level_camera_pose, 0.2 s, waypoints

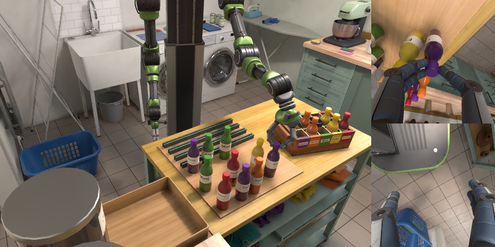R -189 1158 1548, 1 100 -9, 15 -9 -98, 126, tips 0 -75 146, 12 74 147, -12 74 147. L 378 695 892, -22 94 -27, 84 4 -54, 18, tips 0 17 144, 12 -17 146, -12 -18 146. Base. Camera 1731, 1 56 83, 100 -1 0
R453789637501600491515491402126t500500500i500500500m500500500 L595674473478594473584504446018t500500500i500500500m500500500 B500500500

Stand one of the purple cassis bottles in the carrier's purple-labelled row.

L595671473478594473584504446002t500480490i500519492m500519492
